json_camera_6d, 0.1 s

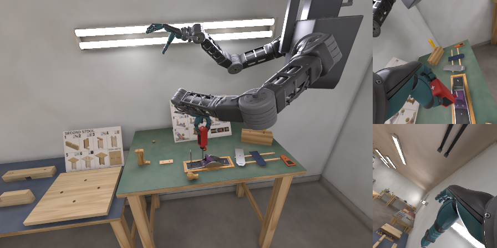R -154 -418 859, -78 59 20, -61 -66 -44, 96, tips 15 -12 123, 21 106 124, 4 106 125, -13 107 122. L 84 34 886, 6 89 45, -83 30 -47, 36, tips 15 -21 124, 24 -72 125, 6 -72 125, -10 -42 56. Base. Camera 680, -5 -88 -47
{"right": {"position": [-0.154, -0.418, 0.859], "rotation": [0.128, 0.465, -0.876, -0.609, -0.661, -0.439], "gripper": 0.096, "thumb": [0.015, -0.012, 0.123], "index": [0.021, 0.106, 0.124], "middle": [0.004, 0.106, 0.125], "ring": [-0.013, 0.107, 0.122]}, "left": {"position": [0.084, 0.034, 0.886], "rotation": [0.557, 0.345, -0.755, -0.828, 0.301, -0.473], "gripper": 0.036, "thumb": [0.015, -0.021, 0.124], "index": [0.024, -0.072, 0.125], "middle": [0.006, -0.072, 0.125], "ring": [-0.010, -0.042, 0.056]}, "base": [0.000, 0.000, 0.000]}

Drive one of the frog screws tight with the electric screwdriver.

{"right": {"position": [-0.154, -0.418, 0.859], "rotation": [0.128, 0.464, -0.876, -0.609, -0.661, -0.439], "gripper": 0.096, "thumb": [0.015, -0.012, 0.123], "index": [0.021, 0.106, 0.124], "middle": [0.004, 0.106, 0.125], "ring": [-0.013, 0.107, 0.122]}, "left": {"position": [0.084, 0.036, 0.887], "rotation": [0.557, 0.345, -0.756, -0.828, 0.301, -0.473], "gripper": 0.021, "thumb": [0.019, -0.060, 0.109], "index": [0.022, -0.050, 0.119], "middle": [0.005, -0.051, 0.117], "ring": [-0.010, -0.042, 0.057]}, "base": [0.000, 0.000, 0.000]}
